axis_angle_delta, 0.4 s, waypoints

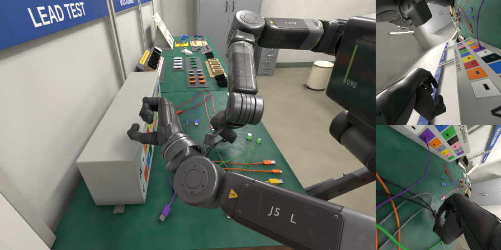R 429 -46 24, -35 -21 -91, 51 -86 0, 0, tips 18 39 106, 19 52 107, 6 44 65, -10 42 58, -22 41 53. L 677 96 202, 91 -42 -6, 38 87 -32, 9, tips 18 -30 107, 18 -64 108, 6 -44 74, -10 -41 66, -21 -39 59. Base. Camera 569 463 431, -2 -83 -56, -100 4 -2

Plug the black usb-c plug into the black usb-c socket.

right position: 1.1 0.3 1.1; rotation: -0.04 0.02 1.00 14.2; gripper: 0.1; thumb: 0.2 1.6 -1.0; index: 0.3 -1.3 -0.9; middle: 0.0 0.1 -0.2; ring: 0.0 0.1 -0.2; little: 0.0 0.0 -0.1
left position: 0.0 -0.3 -0.1; rotation: -0.11 0.11 -0.99 0.5; gripper: 0.9; thumb: 0.0 -0.1 0.0; index: 0.0 0.1 -0.1; middle: 0.0 0.0 0.0; ring: 0.0 0.0 0.0; little: 0.0 0.0 0.0
base: 0.0 0.0 0.0
